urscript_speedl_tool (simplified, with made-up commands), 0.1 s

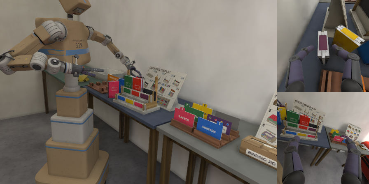R -228 219 1128, 87 20 44, 49 -35 -80, 126, tips 0 -74 146, 0 74 147. L 14 379 1867, 61 57 -54, -66 0 -75, 49, tips 0 33 146, 0 -33 146. Base. Camera 506, 1 28 96, 100 -5 0

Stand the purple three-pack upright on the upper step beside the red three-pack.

right: speedl(in_tool([0.000, 0.000, 0.000, 0.00, 0.00, 0.00]), a=5)
right: rq_move(0)
right: set_thumb([0.000, 0.000, 0.000])
right: set_index([0.000, 0.000, 0.000])
left: speedl(in_tool([0.003, 0.008, 0.059, 0.00, 0.00, 0.00]), a=5)
left: rq_move(155)
left: set_thumb([0.000, 0.000, 0.000])
left: set_index([0.000, 0.000, 0.000])
set_base([0.000, 0.000, 0.00])
